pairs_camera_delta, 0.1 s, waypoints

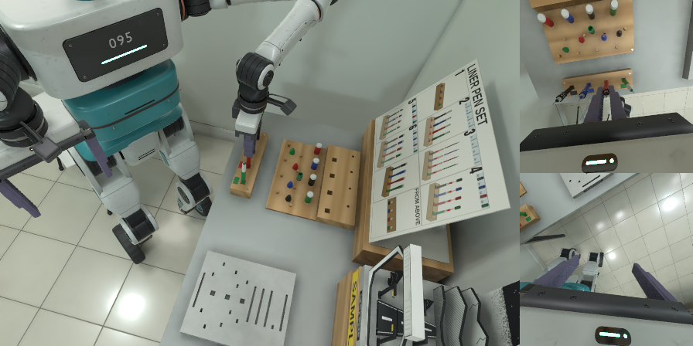R -357 30 619, -7 55 83, -75 52 -41, 128. L -28 -64 882, -7 55 83, -24 80 -55, 14. Base. Camera 817, 7 -55 -83

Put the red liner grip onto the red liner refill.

R: position x=-1 y=+0 z=+0 | L: position x=+0 y=+0 z=+0 rotation rx=-0.2 ry=-0.1 rz=+0.0 grip=-14 | base forward=+0 left=+0 turn_left=+0.0
